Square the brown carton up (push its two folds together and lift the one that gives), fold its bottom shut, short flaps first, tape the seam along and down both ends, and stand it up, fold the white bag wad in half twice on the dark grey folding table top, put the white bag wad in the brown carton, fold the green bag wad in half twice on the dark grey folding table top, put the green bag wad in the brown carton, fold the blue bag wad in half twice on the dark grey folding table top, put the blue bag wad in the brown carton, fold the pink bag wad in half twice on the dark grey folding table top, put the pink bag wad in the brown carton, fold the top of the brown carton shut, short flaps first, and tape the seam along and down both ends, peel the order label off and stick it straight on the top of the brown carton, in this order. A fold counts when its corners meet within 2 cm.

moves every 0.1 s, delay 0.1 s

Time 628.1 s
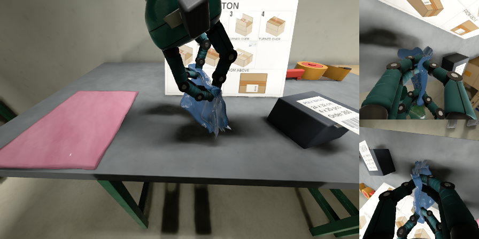C541 R512528302544590507412544485000t500488645i512505646m488505646e560457299 L508527326544590507588456515000t500515644i512501645m488501645e425495279 E493540

R498508499503500485500e464491496 L498508500503500485500
R498506500503500486500e463492494 L498507501503500485500
R497509499502500488500e467498494 L497509500502500487500
R494509498501500490500e470502494 L495509500502500490500
R491510498501500494500e472501493 L491509499502499493500
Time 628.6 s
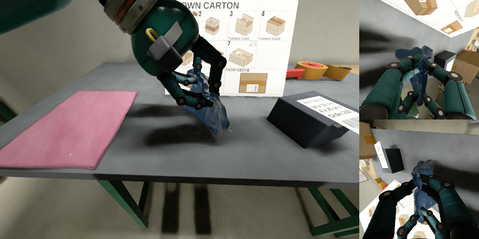C541 R512532302565576511425565487000t500488645i512505646m488505646e543453297 L508531326564576510575435513000t500515644i512501645m488501645e418506272 E493540

R488511497501500497500e474499492 L487511498501499496500
R485510497e476499491 L484510498
R483511496e479503492 L483510497500500500500
R481511496500500502500 L482510497500500502500
R482511496499500503500 L482511497499500502500
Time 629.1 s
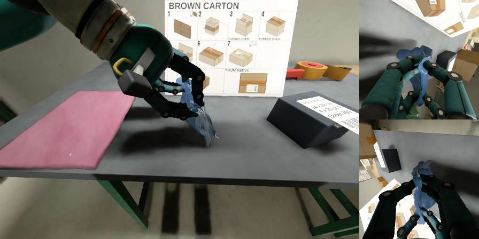C541 R504537301568573512428569488000t500488645i512505646m488505646e530454293 L500536325567573512572432512000t500515644i512501645m488502645e412511266 E493540

R488507498 L488506499
L496502500
L500501500500500501500
hold
hold
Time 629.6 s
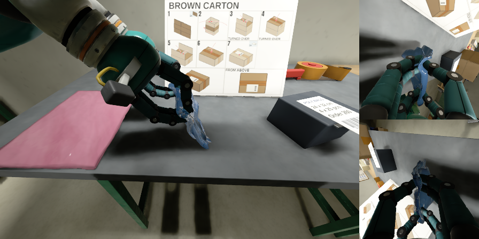C541 R500539300566574511427567487000t500488645i512505646m488505646e526457292 L496538324566574511573433512000t500515644i512501645m488502645e408511264 E493540

R492503498 L492503499
R484505497500500501500 L484505498
R480507496 L480507497499500501500
R481508496500500502500 L481507497499500502500
R483509496499500507500 L482509497499499506500
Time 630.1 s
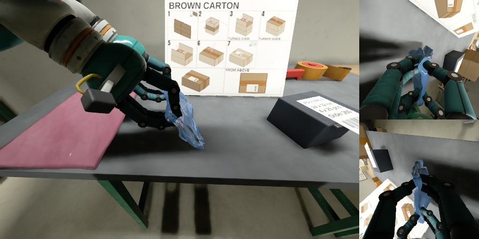C541 R494541299565575511426566487000t500488645i512505646m488505646e522459290 L490541323565575510574434512000t500515644i512501645m488502645e405512261 E493540

R484510497498500511500 L484510497498500511500
R485511497497500513500 L486510498498500514500
R486512497497500514500 L486511498497500515500
R488512498497500516500e516499508 L488511498497500515500
R489510498497500516500 L489510499497500515500
